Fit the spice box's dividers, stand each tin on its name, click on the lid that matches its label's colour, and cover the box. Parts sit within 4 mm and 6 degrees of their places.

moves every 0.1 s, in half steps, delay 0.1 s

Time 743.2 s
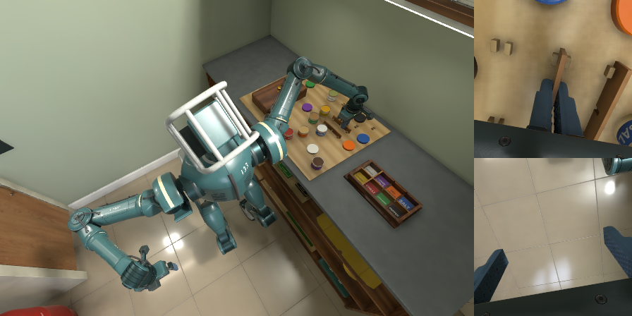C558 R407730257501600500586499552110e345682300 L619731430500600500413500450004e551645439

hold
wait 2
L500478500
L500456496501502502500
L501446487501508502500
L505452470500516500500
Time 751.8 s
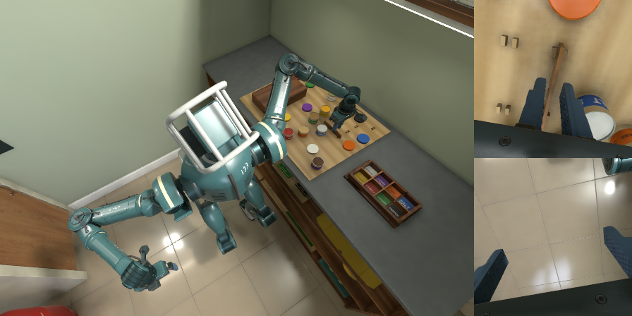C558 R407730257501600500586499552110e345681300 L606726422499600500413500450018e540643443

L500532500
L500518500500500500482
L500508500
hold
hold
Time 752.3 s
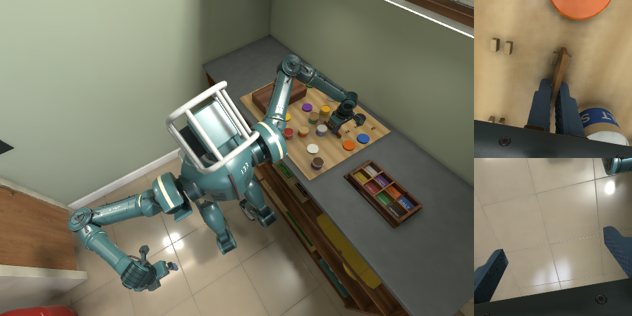C558 R407730257501600500586499552110e345681300 L606731423499600500413500450005e541645443

hold
hold
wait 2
L500476500
L500452500
L502440495499504498500e483490500
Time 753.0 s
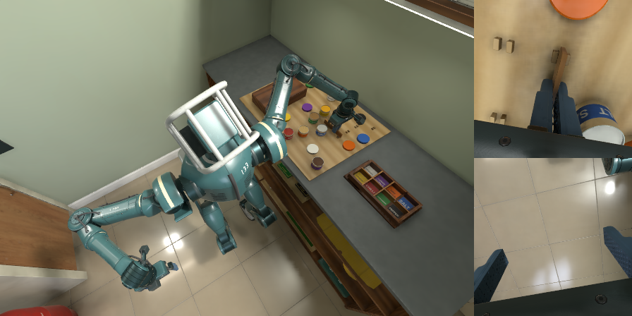C558 R407730257501600500586499552110e345681300 L606724422500600500413500451004e539643443

L505440485500508500500e488492498
L512450467500516500500
L521462444500526500500
L532480414500540500500
L542496386500552500500
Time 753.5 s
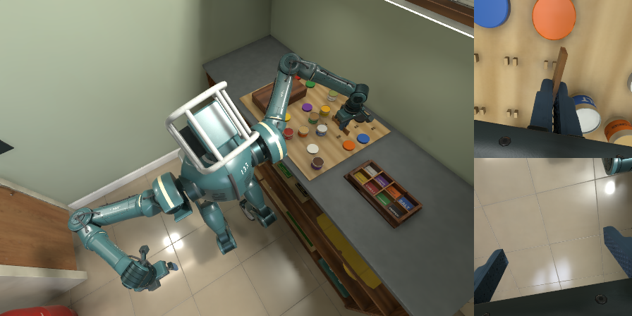C558 R407730257501600500586499552110e345682300 L611714410500600500405500470004e544642440

L547502375500556500500
L547502375500556500500
L547500375500558500500
L547500375499558498500
L542500386499552498500
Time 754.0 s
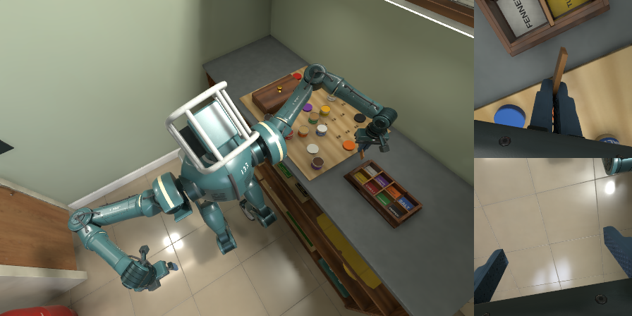C558 R407730257501600500586499552110e345682300 L623714375499600501403499524004e571652428

L538500396499546498500e583588443
L535500410499542498500
L528500430499532498500
L522502448499524498500e546634427
L521502451499522498500e533602422
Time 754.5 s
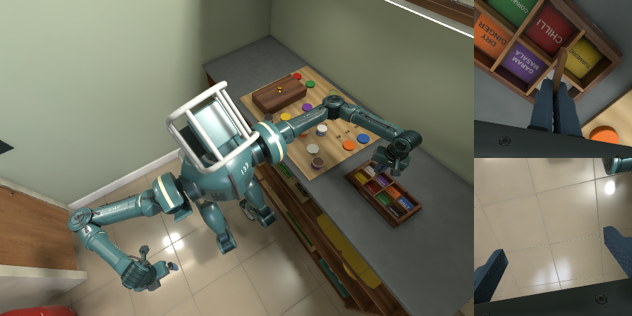C558 R407730257501600500586499552110e345681300 L632715351499600500419500558004e589683410

L521498446500524500500e526550425
L523498435500530500500e522516426
L529498422499536498500e522504416
L532502414499538498500e519496408
L529510423499534498500e512490424
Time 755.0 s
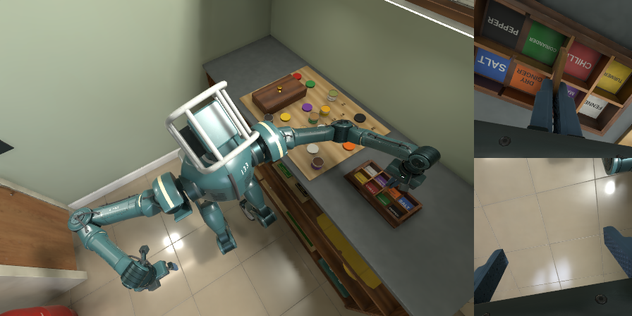C558 R407730257501600500586499552110e345681300 L638715334499600500438499579004e595690387

L522518442498526496500e507492448
L512526467499516498500e500504474
L507532486e498508494
L503524497499502498500
hold
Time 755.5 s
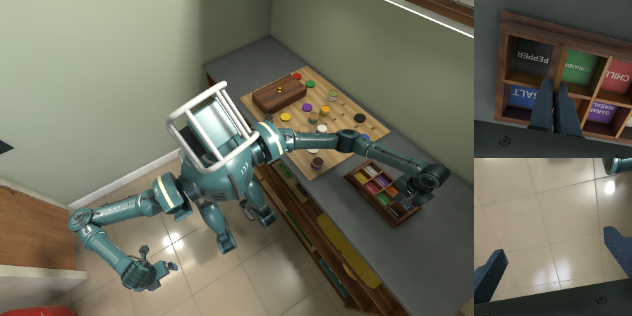C558 R407730257501600500586499552110e345681300 L641721325500600500450500586004e595690380

L500500500
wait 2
L502506499502500499500
L503514497503500497500
L501514497
L500510500
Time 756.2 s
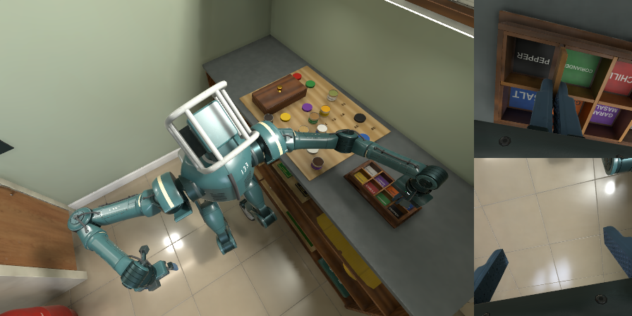C558 R407730257501600500586499552110e345681300 L642723324502600501450500586004e595691379

L500504500
L497502499
L497504499498500501500
L500506500497498503500
hold
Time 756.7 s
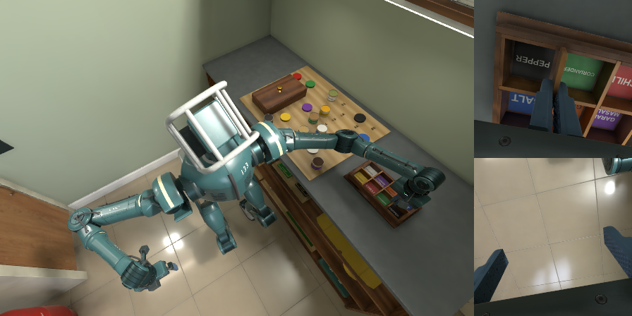C558 R407730257501600500586499552110e345681300 L641724324501600500449500586004e595691380

hold
hold
L500514500
L500526500
L500530500
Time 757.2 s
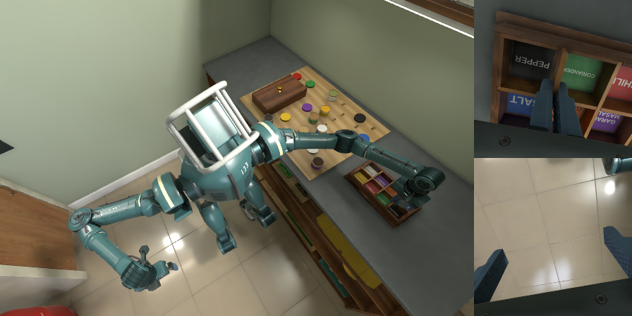C558 R407730257501600500586499552110e345681300 L641727324500600500449500586004e595692381

L500524500
L500514500
hold
hold
L500500500500500500514
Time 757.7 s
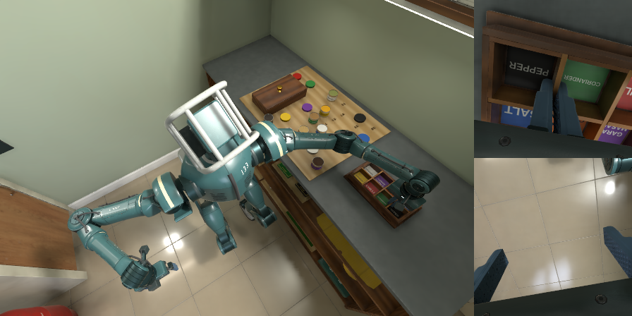C558 R407730257501600500586499552110e345681300 L641731324500600500449500586004e595693381

hold
hold
hold
L500498500
L498482501
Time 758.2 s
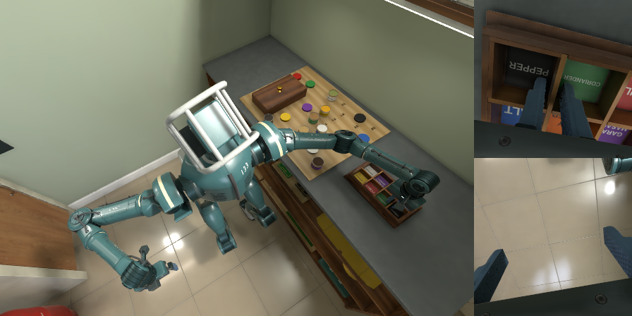C558 R407730257501600500586499552110e345681300 L641731324500600500449500586018e595693381

L494464500500500500540
L481454506500498500540
L465456510500494500540
L435466520501486502537
L405476528501482502500
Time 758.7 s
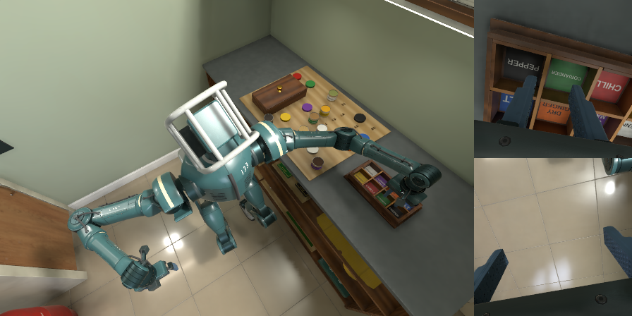C558 R407730257501600500586499552110e345681300 L633720327500600500444500583047e595691387

L388482532501480502500
L380486534499478503500
L378488534499476503500
L378488534501476502500
L384490534502478504500
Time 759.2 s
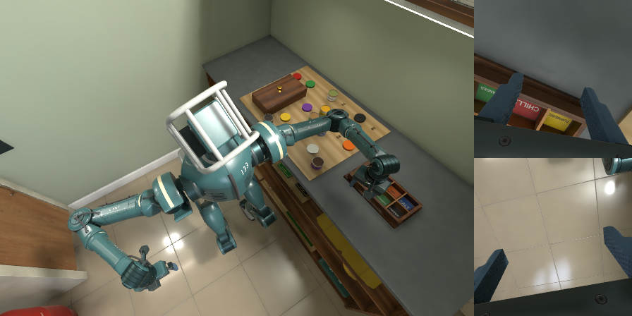C558 R407730257501600500586499552110e345681300 L601716336501600500428501570066e590683407

L396490531500480504500
L423492523499484503500
L448496515499490503500
L474498506
L492498501501498502500
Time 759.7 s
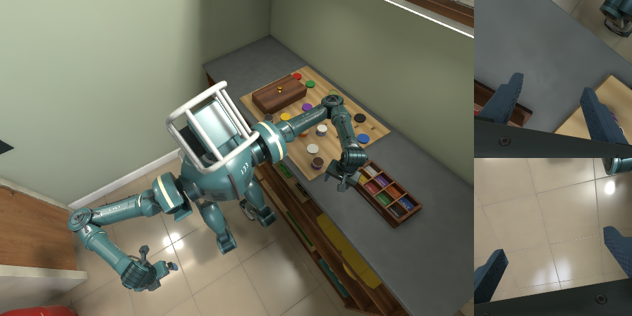C558 R407730257501600500586499552110e345681300 L583714342500600500420500561066e586676415

hold
hold
hold
B496500500
B488500500
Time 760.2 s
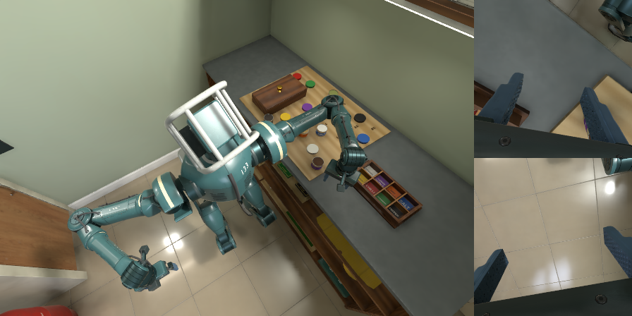C558 R407730258501600500586499552110e344681301 L582714343500600500420500560066e586676415

B479500500
B470500500
B462501500
B455501500
B450501500
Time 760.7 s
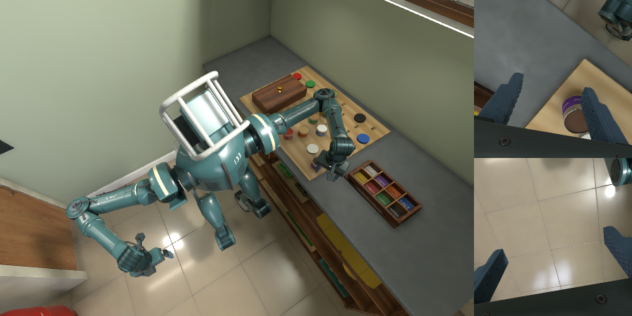C558 R398730273501600500586499552110e336681316 L574714357500600500420500560066e577676431

B444500500
B439500500
B436501500
B433501501
B432501501
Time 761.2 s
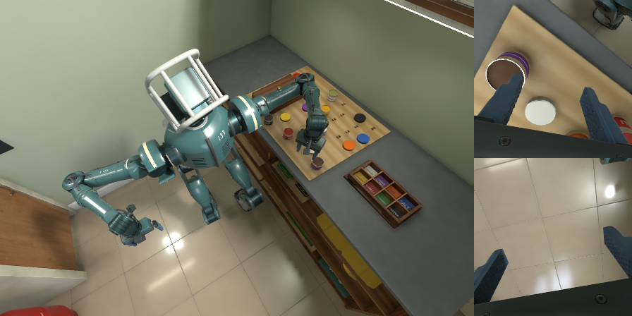C558 R379730305501600500586499552110e319681345 L555714390500600500420500560066e560676460

B431501500
B432501500
B434500500
B437500500
B441501500
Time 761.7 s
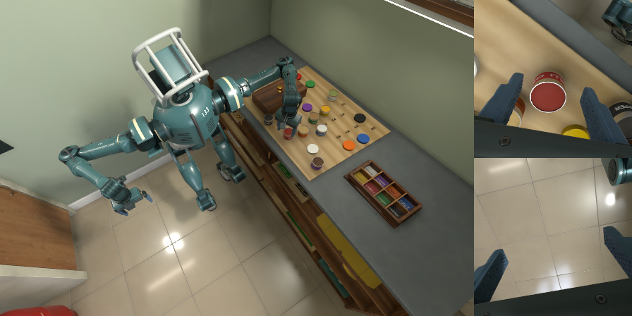C558 R362730334501600500586499552110e300681377 L538714419500600500420500560066e541676492

B446501500
B451501500
B458500500
B465500500
B473500500
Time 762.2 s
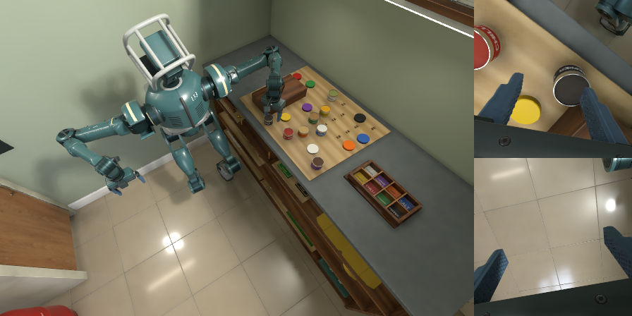C558 R349730357501600500586499552110e287681399 L525714441500600500420500560066e528676514

B481500500
B490500500
hold
hold
hold
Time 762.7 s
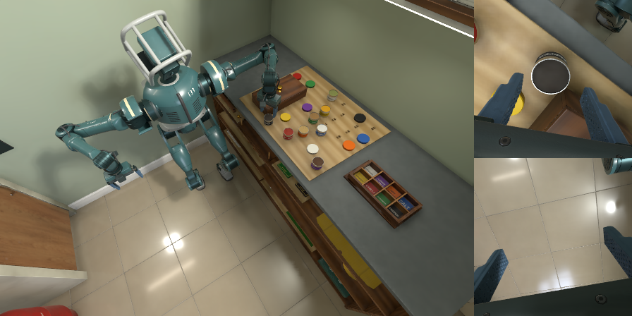C558 R347730361501600500586499552110e284681404 L522714446500600500420500560066e526676519

hold
hold
L503516501
L504534500
L503542501
L500540500
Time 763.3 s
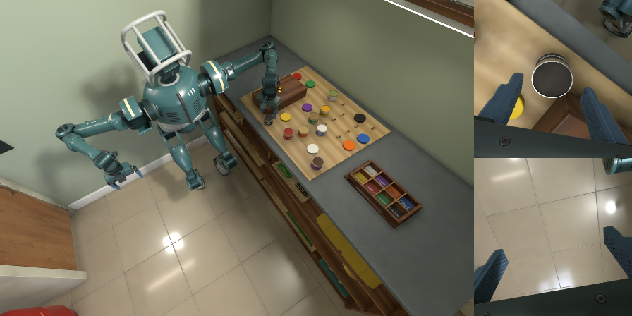C558 R347730361501600500586499552110e284681404 L523719446500600500420500560066e525675520

L500530500
L500520500500500500470
hold
L500502500
hold
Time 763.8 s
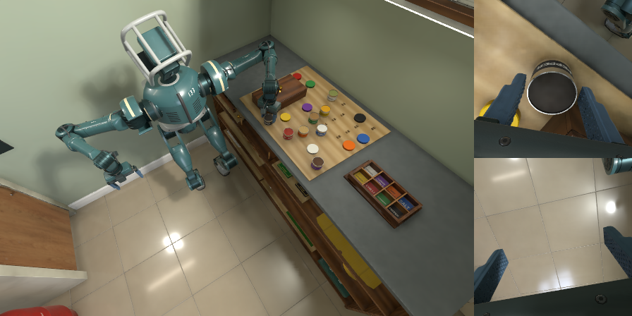C558 R347730361501600500586499552110e284681404 L523725446500600500420500560051e525674521

hold
hold
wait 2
L500478500
L500454500
L502438499
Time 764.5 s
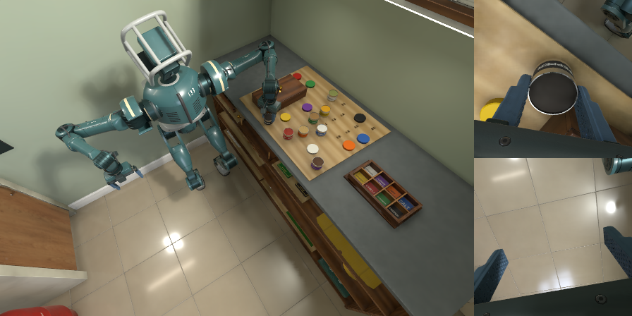C558 R347730361501600500586499552110e284681404 L523722446500600500420500560050e525674520

L504432498
L511436495500498500500
L524448490500494500500
L543468483500492500500
L557482477500490500500e519516462
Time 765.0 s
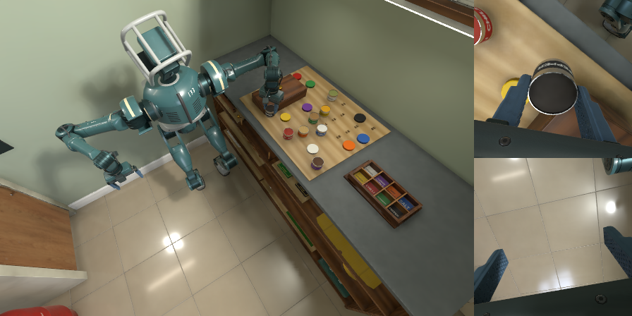C558 R347730361501600500586499552110e284681404 L527705444500600500418500558050e529681512

L572490471500486500500
L595494462499482498500
L613500454499478498500
Re499500498 L622500450499476498500e518482437
L622502450501476497500e517482426
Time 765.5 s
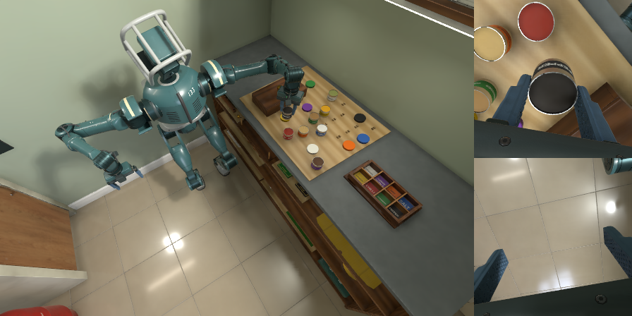C558 R347730361501600500586499552110e284681404 L555704433498600500409498541050e534681497

L621502453500478496500e513490415
Re498502501 L611506455498480496500e508484413
L585512465498484496500e502484430
L558518479498488496500e500492452
L532528489e502502478
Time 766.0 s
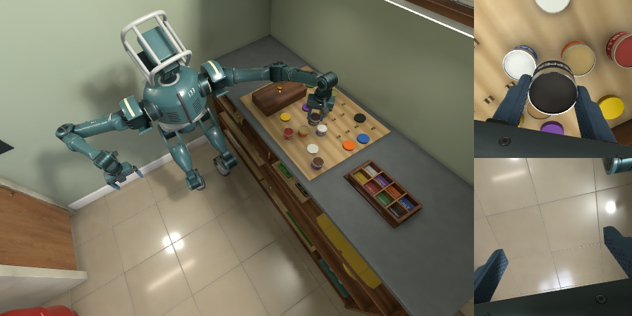C558 R347730361501600500586499552110e284682404 L580706422499600500403499525050e535678477

L515528494499498498500
L506518500
hold
hold
hold
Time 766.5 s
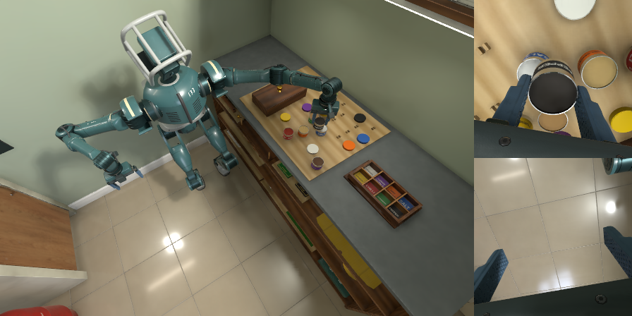C558 R347730361501600500586499552110e284681404 L582710422500600500403500525050e535679476

B502500500
B506500500
L499500498 B514500500
B523500500
B531500500
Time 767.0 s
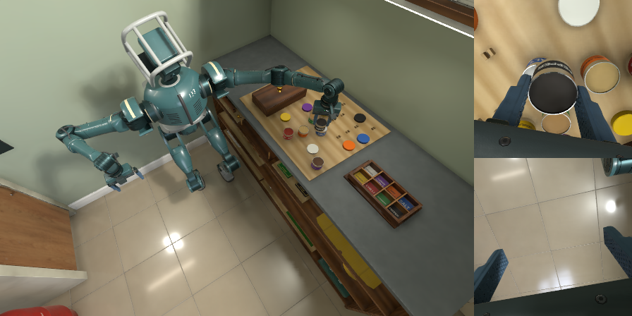C558 R350730356501600500586499552110e287681399 L585710417500600500403500524050e538679471

B539500499
B546500499
B552499499
B557499500
B561500500
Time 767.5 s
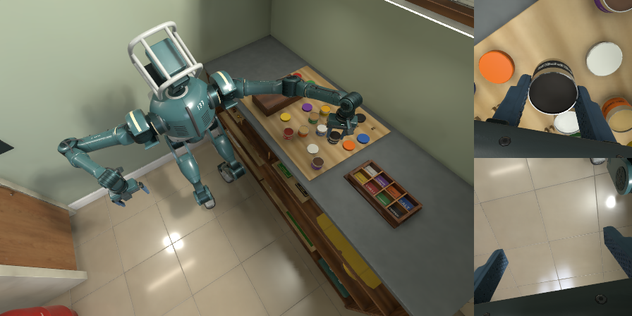C558 R364730331501600500586499552110e300681377 L600710391500600500403500525050e552679448

B564500499
B567500499
B569500499
B569499499
B567499499
